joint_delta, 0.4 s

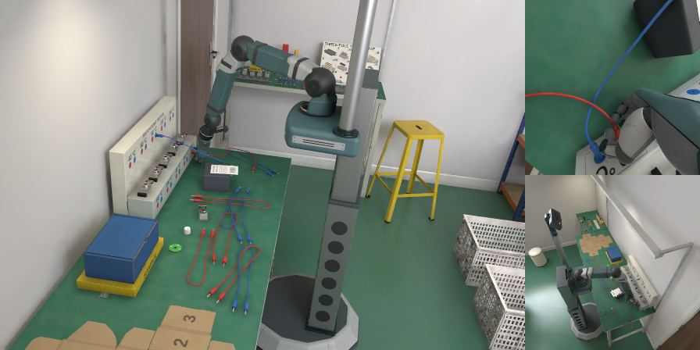R joints 19 73 90 -6 -131, 586 -221 832, 48 -65 -59, -5 65 -75, 5, tips 17 31 106, 19 58 108, 6 43 74. Torso joints 830. Base. Camera -49 1718 1824, 15 -87 -47, -97 -21 8

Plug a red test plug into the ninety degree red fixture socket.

R499500500500501499t500501499i500495498m500500500 B500500500
